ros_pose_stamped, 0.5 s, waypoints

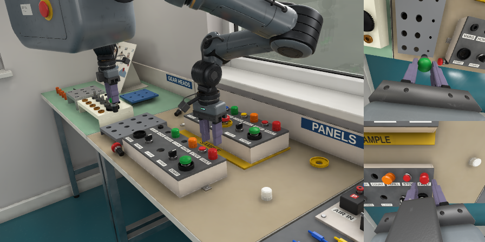R 294 -157 129, 0 0 -100, -7 -100 0, 38. L 306 344 182, 0 0 -100, -25 -97 0, 34. Base. Camera -474 -803 601, 66 66 -37, 67 -73 -10
right_pose: {position: {x: 0.2942, y: -0.1573, z: 0.1292}, orientation: {x: 0.999, y: -0.035, z: 0.001, w: 0.000}}
right_gripper: {position: 0.0379}
left_pose: {position: {x: 0.3061, y: 0.3436, z: 0.1816}, orientation: {x: -0.992, y: 0.127, z: 0.000, w: 0.001}}
left_gripper: {position: 0.0340}
base: {forward: 0.0000, left: 0.0000, turn_left: 0.000}

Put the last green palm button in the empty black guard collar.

right_pose: {position: {x: 0.2943, y: -0.1573, z: 0.1292}, orientation: {x: 0.999, y: -0.036, z: 0.001, w: 0.000}}
left_pose: {position: {x: 0.2905, y: 0.2288, z: 0.1720}, orientation: {x: -0.992, y: 0.127, z: 0.001, w: 0.000}}
left_gripper: {position: 0.0004}
